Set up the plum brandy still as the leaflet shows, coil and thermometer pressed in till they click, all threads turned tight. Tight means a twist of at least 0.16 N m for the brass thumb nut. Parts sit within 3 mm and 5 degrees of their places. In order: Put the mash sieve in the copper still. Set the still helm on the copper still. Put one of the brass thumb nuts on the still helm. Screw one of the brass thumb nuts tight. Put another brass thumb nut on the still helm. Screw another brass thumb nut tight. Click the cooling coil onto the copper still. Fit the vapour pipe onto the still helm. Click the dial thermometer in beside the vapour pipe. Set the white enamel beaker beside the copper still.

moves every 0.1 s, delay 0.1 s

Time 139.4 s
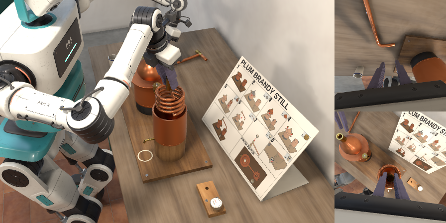C543 R501690481522595522573499431024e456653402 L482743592459587474553500415035e440665632

R500531499
R499526500
R499521500
R500516500
R500512500
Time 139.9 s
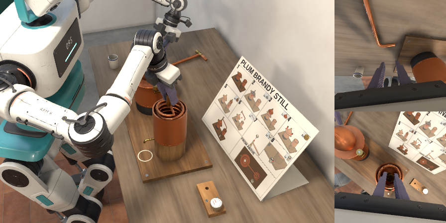C543 R501705481522595522573499431024e456660400 L482743592459587473553500415035e440665632

R499510500
R500509500
R501507499
R501505499
R500506499
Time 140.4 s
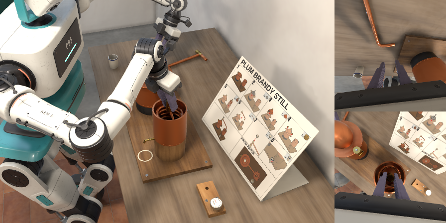C543 R501710481521595523573500431024e456662400 L481743592459587473553500415035e440665632

R501508499
R501511499
R501512499
R500513499
R500512499
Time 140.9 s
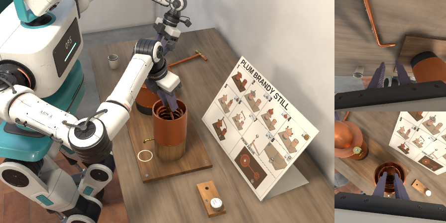C543 R501710481522595523573500432024e455663399 L481743592459587473553499415035e440665632

R500509499
R501505499
R501502499
R501500499
hold
hold
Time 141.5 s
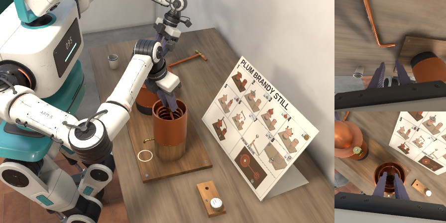C543 R501710481522595523573500431024e455663399 L481743592459587474553500415035e440665632

R501500499499500501520
hold
hold
hold
hold
R499501500500500500500
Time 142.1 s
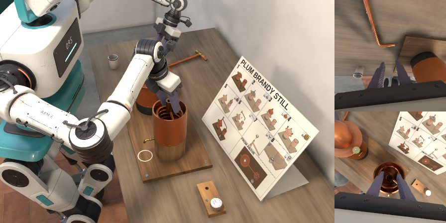C543 R501710481521595523573500431044e456662400 L482743592459587474553500415035e440665632

R499495500 L504502502
R500485500 L512506505
R501477500 L520511511
R500474499 L526515520
R498477493 L525516529
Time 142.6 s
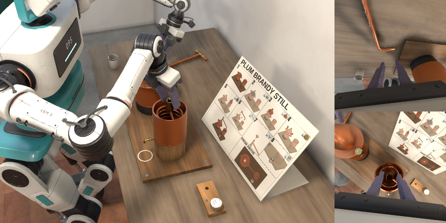C543 R501703481522595523573500431044e456658400 L488746596458587473553499415035e447667628

R495485482500499500500 L519514537
R492496469500498500500 L517511539
R489505458500497501500e474506467 L521508535
R488512451500497501500e467508463 L523506526
R488516450500497501500 L521503516
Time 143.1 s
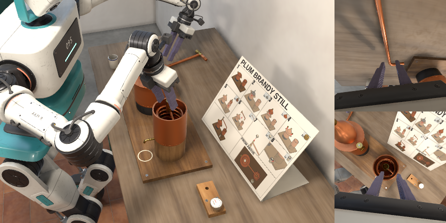C543 R497699466521595523575500434044e445659386 L499753614458587473553499416035e458671620

R489519451499497500500 L515501508
R492523453499497501500
R498527456500497501514 L501501501501501500500
R504532459500498501500 L500500501
R507534460499498500500
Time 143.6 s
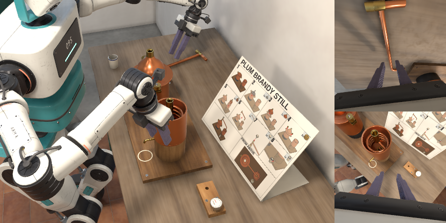C543 R494711440519595525579501438044e427667373 L504753617458587474553500415035e463673615

R507532458499497500500
R506529456499497500500
R506527455499497500500
R506526455
R506525455500499500500
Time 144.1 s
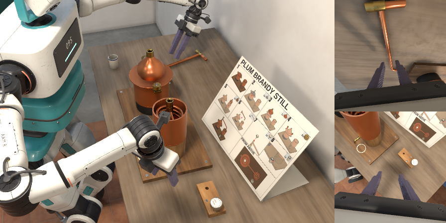C543 R498728417517595525582500443058e417671369 L504753617458587474553500415035e463673616

R504521460
R503515470
R502509481
R501503492
hold
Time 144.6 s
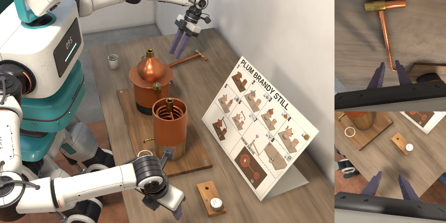C543 R499737400517595525582501443058e414673368 L504753617458587474553500415035e463673616

hold
hold
hold
L500508500
L500516500
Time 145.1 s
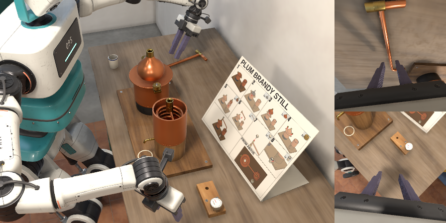C543 R499737400517595525582500443058e414673368 L504754617458587474553500415035e463674615

L500520499
L499518499
L499516499
L499514500
L500508500
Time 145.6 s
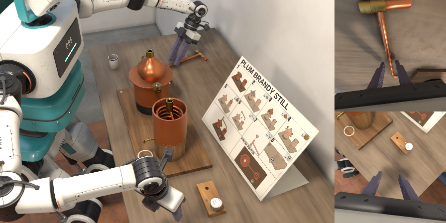C543 R499737400517595525582500443058e414673368 L504764617458587474553500415035e465679612

hold
hold
L500500500501500500465
hold
L500501500
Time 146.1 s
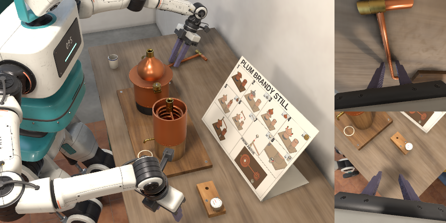C543 R499737400517595525582500443058e414673368 L504764617458587474553500415035e465679612

hold
hold
hold
hold
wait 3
L500491500
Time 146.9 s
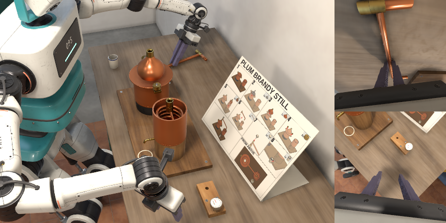C543 R499737400517595525582500443058e414673368 L504764617458587474553500415013e465679612

L500481500
L497468499501498501500
L493459497503496502500
L486456494506493504500
L476460489508491506500
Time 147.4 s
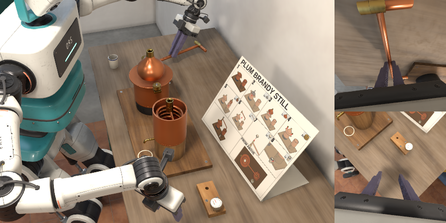C543 R499737400517595525582500443058e414673368 L501747616457587477558507419013e458669621

L465472483509490507500
L457485478509490508500
L453498475508490509500
L453507474508489509500
L453510472508489510500
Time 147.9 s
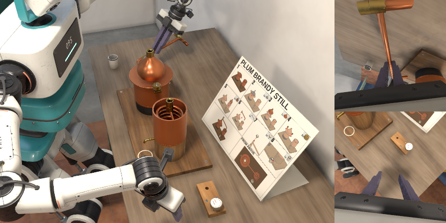C543 R499737400517595525582500443058e414673368 L479741604450585484569529434013e442665631

L453507470507489510500
L456498467507489510500
L459489464507489510500
L464481462507489511500
Re500500499 L468474461506489512500e503495499
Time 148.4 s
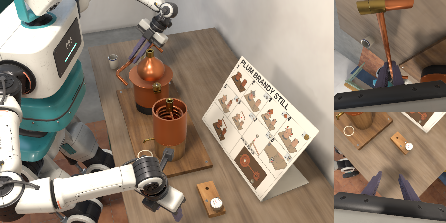C543 R499737400517595525582500443058e414673368 L456738586438577484574550455013e435666634

L473468461505489512500
L477464462505489512500
R500500500 L479461462505489512500
L483459463505489512500
L486457464504489513500
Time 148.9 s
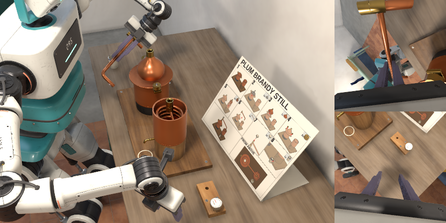C543 R500737400517595525582500443058e414673368 L443719566428566479569568476013e439663632

L488456464503489513500
L490455463503489513500
L494455462503489513500
L500457461502489513500
L507459460501489513500e521487486
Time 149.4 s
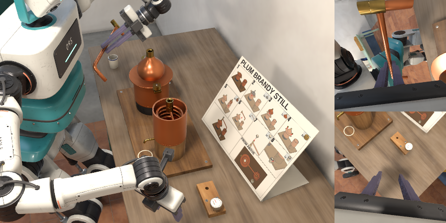C543 R500737400517595525582500443058e414673368 L439695546420550467554584494013e448659628

L515463459501489513500
L523468459501489513500
L531474461501489513500
L538481463500488512500
L544488466499488512500
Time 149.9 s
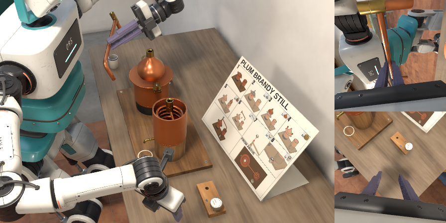C543 R500737400517595525582500443058e414673368 L453679524418531451533594505013e462655616

L548494470499488512500
L550499473499489512500e522507475
L550502476498489512500e520508475
L551506478498489512500
L549508481498489512500
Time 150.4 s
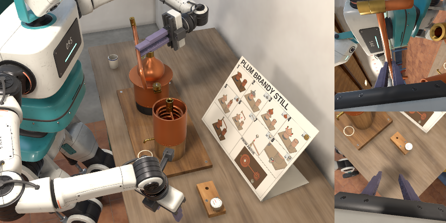C543 R500737400517595525582500443058e414673368 L480678510425511435509599507013e474660602

L540507486498491509500
L528506491498493506500
L514504496
hold
hold
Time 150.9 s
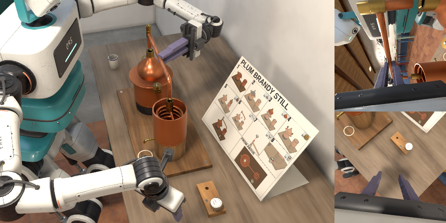C543 R500737400517595525582500443058e414673368 L493680505431502428499600504013e478665595

hold
L500505501500500501500
L500509501
L500510501500500501500
L500509500
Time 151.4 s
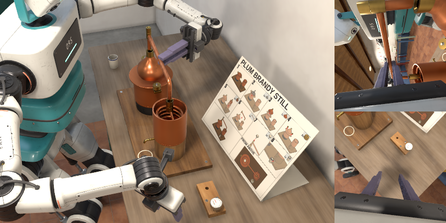C543 R500737400517595525582500443058e414673368 L493683506431501428498600504013e478667595

L500509500
L500508500
L499508500
L499508500500500500500e501500498
L500508500
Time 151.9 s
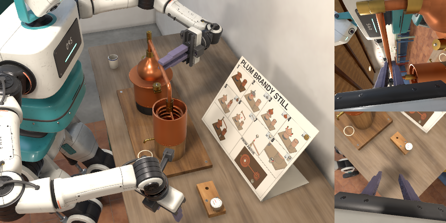C543 R500737400517595525582500443058e414672368 L493688506431501428497600504013e479668594

L500507500
L500505500
hold
hold
L500501500500500500519
hold
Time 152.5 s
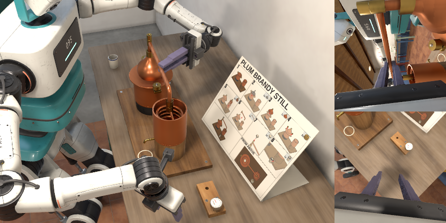C543 R499737400517595525582500443058e414672368 L493690506431501428497600504013e479669594

hold
hold
hold
hold
L505500502
L514500506
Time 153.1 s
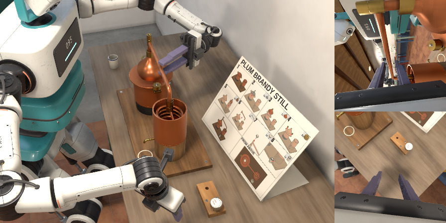C543 R500737400517595525582500443058e414672368 L493690506431501428497600504032e479669593

L521499510
L524498511
L519491512
L508481512
L494470512501502498500
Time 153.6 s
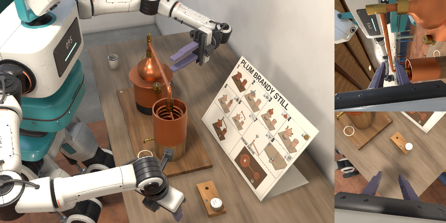C543 R500737400517595525582500443058e414672368 L503687512431501428497600504032e481669588

L479462511502505495500
L470459510502508492500e491469521
L466460509502511489500e491468515
L465461508502512488500e491470511
L464461507501512488500e491470508
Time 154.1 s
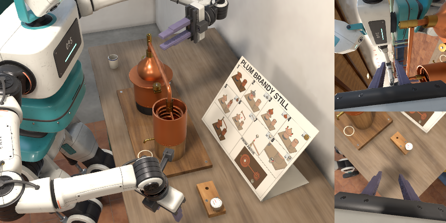C543 R500737400517595525582500443058e414672368 L490667517423514438512599507032e476653598

L462463507501512488500
L462464508500512487500
L460467510499512487500
L457471512499512488500
L455478515499512488500e485482512
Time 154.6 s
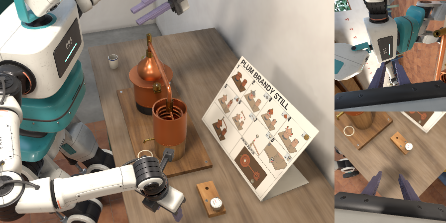C543 R500737400517595525582500443058e414672368 L468648521417534456537593503032e470640602

L453488518498512488500e483487516
L453501522497512489500e482495520
L456515525497512489500e482502522
L462527526496512488500e482508524
L467536526496512488500e483513523
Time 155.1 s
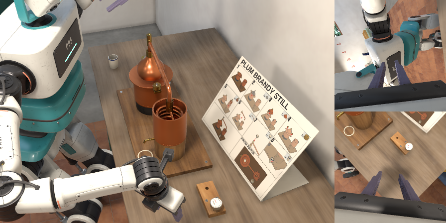C543 R500737400517595525582500443058e414672368 L443648533419552472557582489032e460638613

L473542526495512489536e483516522
L478545525495512489500
L483547525494512489500
L488548525494512489500
L494548527494512490500
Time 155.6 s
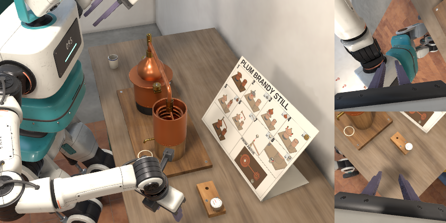C543 R500737400517595525582500443058e414673368 L430671546428567483568566467032e450649625

L501548528493512490500
L508547529493512490500
L513545530493512489500
L518543530492512489500
L523541530491512490500
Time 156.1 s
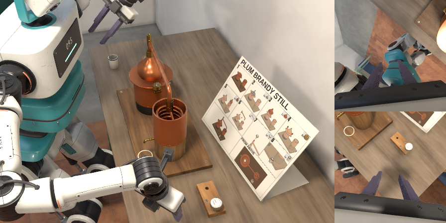C543 R500737400517595525582500443058e414673368 L433697562438578488569546444068e435660634

L528539529491512491500
L531537528491512491500
L534535527491512491500
L536533527491512491500
L538531527490512492500
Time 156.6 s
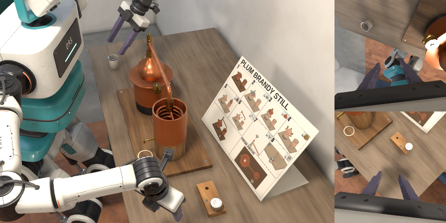C543 R499737400517595525582500443058e414673368 L449718578448584486559524423068e427664636

L540529525489511493500
L541528524490511493500
L541526524491510494500
L536522520493507495500e519500495
Re500498499 L528516515497503497500e517498494
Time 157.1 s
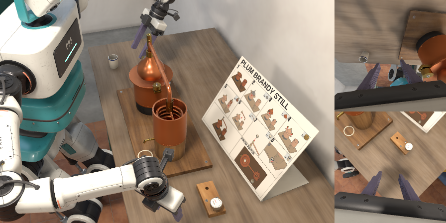C543 R500737400517595525582500443058e414672368 L470733592453586479544503410068e433665635

L519510509
hold
hold
hold
hold
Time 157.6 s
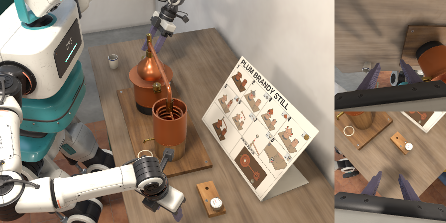C543 R499737400517595525582500443058e414672368 L476736595454586479543500410068e436664634

hold
B500500501
B500500509
B500500524
R501500501 L500500501 B500500541
B500500555
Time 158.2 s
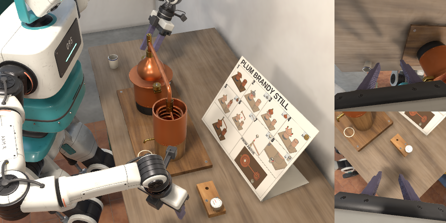C543 R504737406516595526585500447058e423672370 L471736599456587477547501412068e428664637

B500500563
R500500501 L499500500 B500500566
L499500500 B500500564
B500500558
B500500546
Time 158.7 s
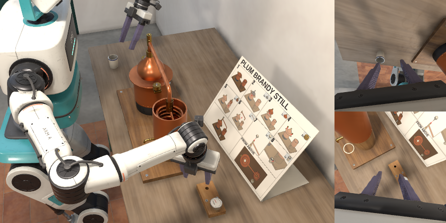C543 R524737437509595529595500468058e454672383 L446736617463587467567500426068e394664642

R500500499 B500500530
L501500499 B500500513
R500500498 L502500499
hold
hold
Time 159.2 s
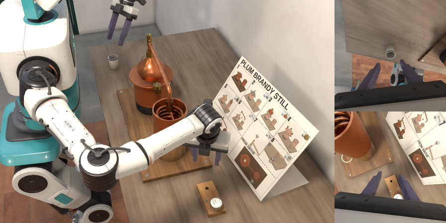C543 R529737447507595529597500476058e460672387 L438736621465587464572500431068e387664643

hold
R501504489
R503508477
R505513466
R507516458
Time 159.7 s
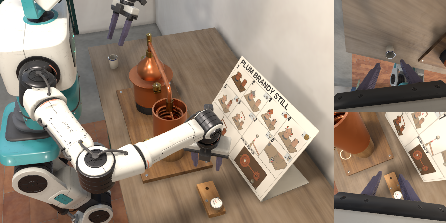C543 R530739440507595529597500476058e458672385 L438736621465587464572500431068e387664643

R509517455
R510517457
R508514467500500499500
R506511477
R503506488
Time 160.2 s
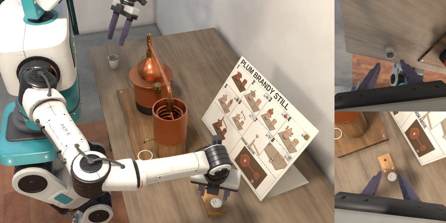C543 R534747419507595530597500476058e456674384 L438736621465587464572500431068e387664643

hold
hold
R500500500500500500500
hold
hold
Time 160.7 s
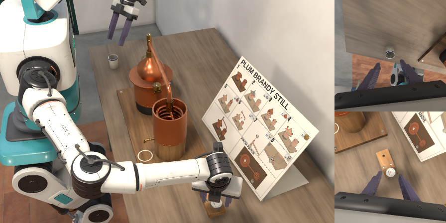C543 R535748417508595530597500476058e456674384 L438736621465587464572500431068e387664643

R502506503
R503512506
R502516506
R502515505
R501514505
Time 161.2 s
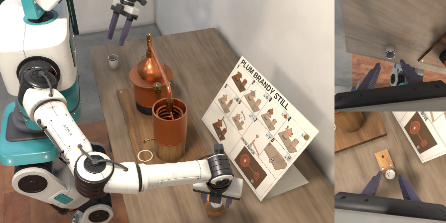C543 R536754419508595530597500476058e458677386 L438736621465587464572500431068e387664643

R500512504
R501507502
hold
hold
R499500500500500500460
